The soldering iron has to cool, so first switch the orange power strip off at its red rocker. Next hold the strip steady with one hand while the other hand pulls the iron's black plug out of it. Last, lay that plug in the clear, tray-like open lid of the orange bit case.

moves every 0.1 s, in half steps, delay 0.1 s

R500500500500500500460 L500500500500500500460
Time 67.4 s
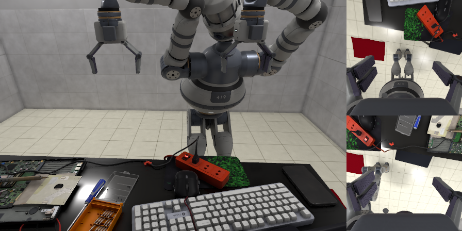C526 R456543412500600500401500490120e515496444 L556543413500600500401500490120e614504442

R502506496500500500460 L498506497500498503460
R504514489502498499460e505510486 L494514492498496507460
R515530476503494498500e509524471 L491530482495492514500
R525546464505492494460e511530464 L485548469491488522500
R538564454507490492460e514532465 L480562463490484527460
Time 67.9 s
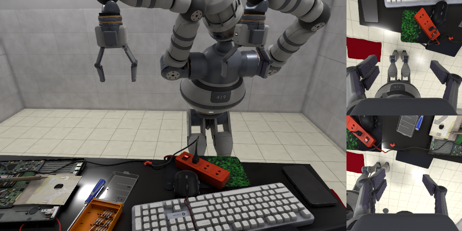C526 R459549408502600502401502487079e517500439 L554549409491600496402491485090e618507440

R547570450506488491460e516532468 L477564460488482531460
R558576454506486491460 L476568458488482534460
R567574460507486490461 L478568457487482532460
R574568465508486491500 L478566457487480532460
R579566469507486490500 L475568459487480532460e536540485
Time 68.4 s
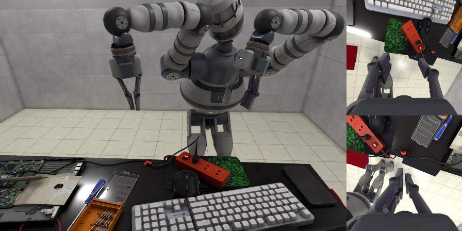C526 R474567397509599510404511476000e522508432 L548566399467593483411464472041e628515436

R581564472506486491500 L474566462487482532460
R584566472506486491500e523516498 L471568461488482534500
R583566474507486490500e507502502 L470566463488482534500
R581566475507486490500e490494500 L467566462487480532500
R571566475507488490500e481498492 L467564465487480532500
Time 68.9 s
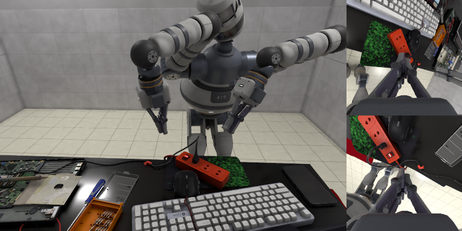C526 R495584390515597518408520465000e527512431 L540583389448578467430438464000e632524432

R558566477506488491500e474502485 L466562471488482531500e490542477
R538558481502492493500e472504483 L469550478491486524500
R520544487501494494500e476506485 L476538485493490518500
R507520492e484502492 L487518492494494512500
R502508499
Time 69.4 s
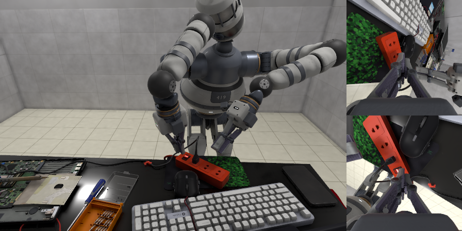C526 R504597386518596523412527460000e521513427 L534594384438565456447424462000e631535427

L500500497
hold
hold
R506506505 L496508498
R514514512e502492506 L491514494
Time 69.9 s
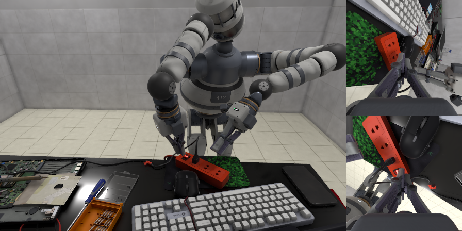C526 R504597387519596522412526460000e522513428 L534595384438564455448423463000e631536427

R522524519e500490507 L486522491
R523530520e496488508 L483526488
R518532517e494496502 L483532488
R509524508e490498497 L483528488
R502522503e487502492 L484524489
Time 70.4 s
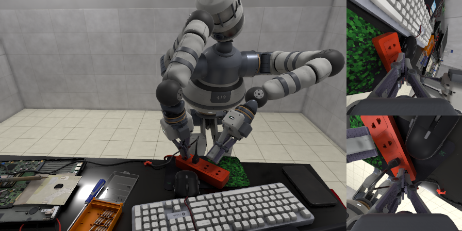C526 R509604391518596522412526460000e521511429 L530602381438564455448423462000e626542424

R500524500e486504491 L488518491
R500524500e484506489
R501524502e486506491
R502522503
L499502498
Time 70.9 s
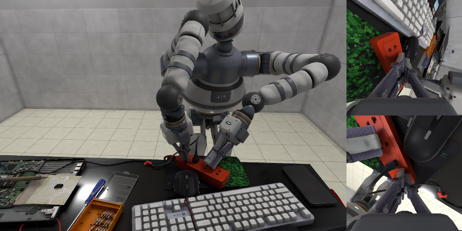C526 R508606390518596522412526460000e517511428 L528604380438564455448423463000e625544423

hold
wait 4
L499498496
hold
L499498496
hold
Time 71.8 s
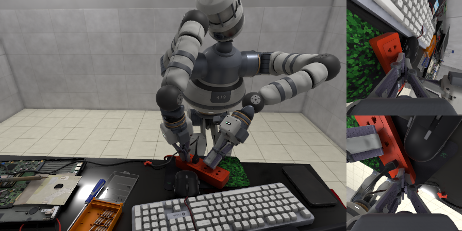C526 R508606390519596522412526460000e517511428 L528604380438564455448423463000e625544423

hold
hold
R502512503 L499506498
R502506503 L499510498
Re470488500
Re437480499 L500502500
